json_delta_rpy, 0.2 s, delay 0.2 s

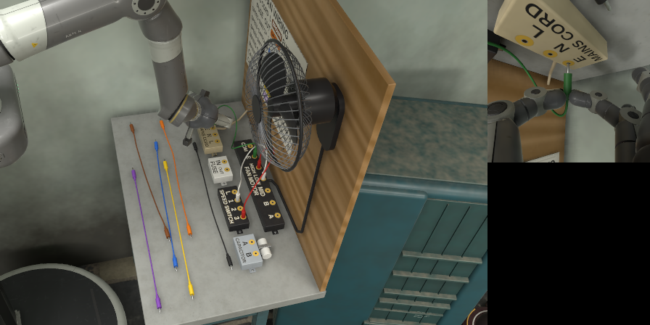R 687 218 66, 58 47 -67, -63 78 0, 3, tips 0 -16 158, 30 93 176, 0 10 162, -30 94 177. Base. Camera 222 -960 1211, 30 61 -73, 93 -37 7

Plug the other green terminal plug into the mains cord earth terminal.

{"arm": {"position": {"x": -4.5, "y": -3.8, "z": -1.9}, "rotation": {"roll": -2.4, "pitch": 3.2, "yaw": -0.1}, "grip": 0.00, "thumb": {"thumb_x": 0.0, "thumb_y": 1.0, "thumb_z": -0.3}, "index": {"index_x": 0.0, "index_y": 1.9, "index_z": 0.4}, "middle": {"middle_x": 0.0, "middle_y": -1.8, "middle_z": -1.8}, "ring": {"ring_x": 0.0, "ring_y": 1.1, "ring_z": -1.1}}}
